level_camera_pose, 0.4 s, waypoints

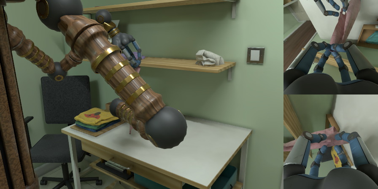R -46 427 1213, 22 35 91, -74 66 -7, 44, tips 0 -32 179, 32 0 179, 0 32 179, -32 0 179. L -37 198 1263, 54 84 0, -84 54 5, 1, tips 0 11 175, 10 1 174, -2 -10 175, -12 0 175. Base. Camera 617, -1 28 96, 100 4 0
R489607553522535591426566493044t500500500i500500500m500500500r500500500 L491549566554584500416554505001t500500500i500500500m500500500r500500500 B500500500

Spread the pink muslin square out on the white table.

R491607557522535591426566493044 L491549566554584500416554505000t500485489i477499483m502525482r526500481
